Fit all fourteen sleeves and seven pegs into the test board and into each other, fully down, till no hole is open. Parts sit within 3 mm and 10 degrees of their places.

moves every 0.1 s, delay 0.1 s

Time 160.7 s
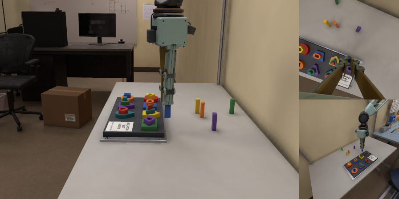C517 R511566473501600500516500401012e443409408

R477494511501536501500
R477494510501536501500
R478495510500536501500
R478495510500537501500
R478495510500537501500
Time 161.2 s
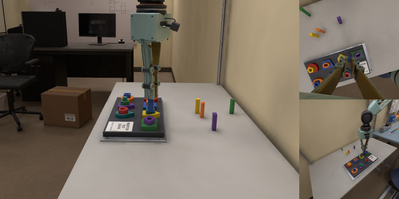C517 R499563478501600500450500413012e435406409

R477494510501536501500
R478495510500536501500
R479496510500534501500
R480497510500531501500
R481497508501527501500
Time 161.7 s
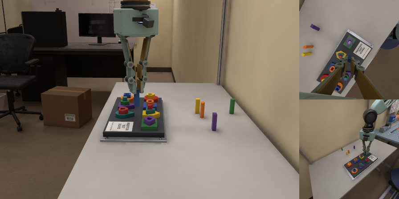C517 R487560484501600500407501464012e428404411

R482498508501523501500
R482501508500516501500
R482505508500509501500
R489508505
R496508502
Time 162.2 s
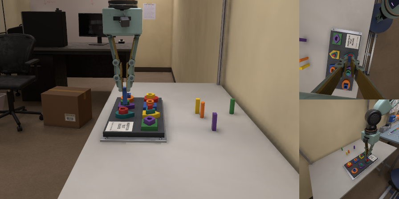C517 R478560488500600500400500500012e423403413

hold
R500502500
hold
hold
hold
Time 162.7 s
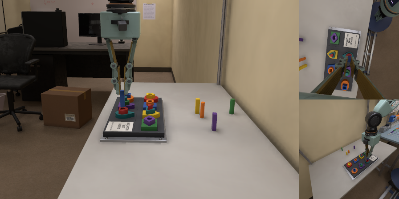C517 R477563489500600500400500501012e424404414

R500500501
R500502502
R500504501
R500505500
R499505500
R500505500
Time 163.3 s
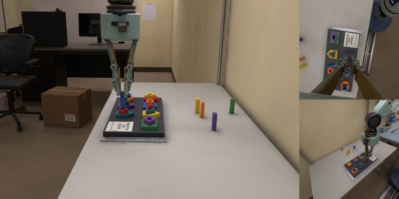C517 R477564489500600500400500501012e424404415

R500506500
R500505500
R500505500
R500505500
R500505500
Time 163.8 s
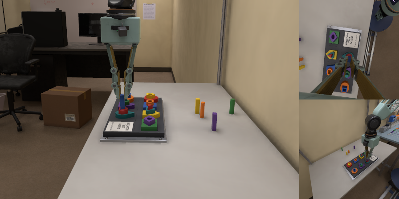C517 R476567489500600500400500501012e425405416

R500505500
R500505500
R500505500
R500505500
R500506500
